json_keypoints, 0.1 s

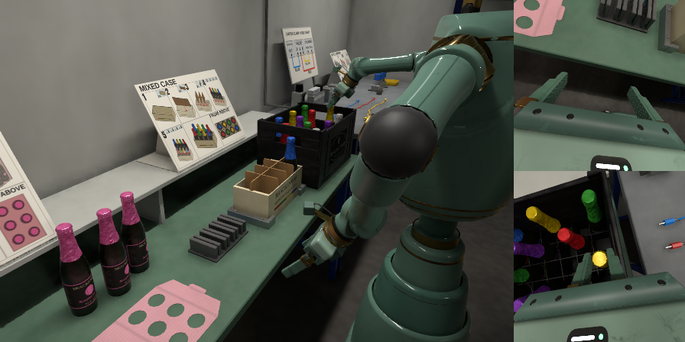R 507 -496 250, 54 -1 -84, -3 -100 0, 28. L 280 368 84, 64 0 -77, 0 -100 0, 110. Base. Camera 42 994 610, 45 -79 -41, -87 -50 1
{"right": {"points": [442.1, -494.5, 350.8, 507.7, -472.4, 249.9, 506.0, -520.2, 249.7]}, "left": {"points": [203.2, 368.2, 176.2, 280.5, 303.1, 84.5, 280.0, 433.0, 83.9]}, "base": [0.0, 0.0, 0.000]}

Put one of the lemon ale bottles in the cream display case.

{"right": {"points": [441.0, -493.4, 403.7, 507.0, -485.5, 303.3, 506.3, -505.5, 303.3]}, "left": {"points": [202.6, 369.0, 176.0, 280.1, 303.9, 84.4, 279.6, 433.8, 83.7]}}
